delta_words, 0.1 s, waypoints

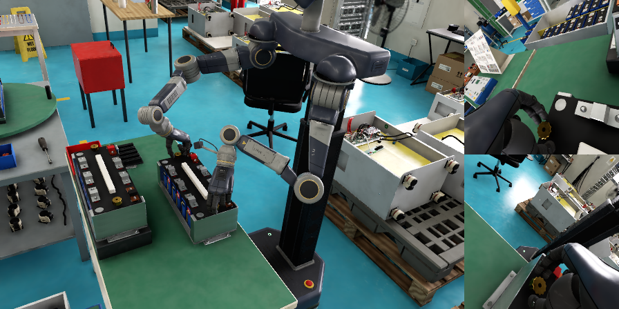R -169 826 1238, 1 100 -2, 79 1 61, 33, tips 15 23 124, 24 71 126, 7 71 126, -10 40 66, -21 39 60. L -10 826 941, 0 100 0, 21 0 98, 33, tips 15 -22 124, 24 -71 125, 7 -71 126, -10 -40 66, -21 -39 59. Base. Camera 962, 3 55 83, 100 -6 0

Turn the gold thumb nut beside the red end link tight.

R near 1 cw 1 close 1t500501500i501500500m500500500r500500500l500500500 L left 1 down 1 near 1 cw 1 close 1t499500500i500502500m500500500r500500499l500500500 B500500499
